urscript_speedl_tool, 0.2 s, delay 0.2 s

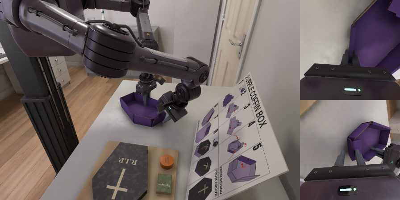R 46 466 600, -37 83 41, -56 -55 62, 33. L -26 505 772, -1 100 -1, -60 -1 -80, 9. Base. Camera 1320, -1 54 84, 100 2 0

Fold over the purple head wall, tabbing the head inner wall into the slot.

speedl(in_tool([0.000, 0.053, 0.018, 0.29, 0.02, 0.00]), a=5) # right
rq_move(193) # right
speedl(in_tool([0.001, -0.001, 0.001, 0.00, 0.00, 0.00]), a=5) # left
rq_move(254) # left
set_base([0.000, 0.000, 0.00])
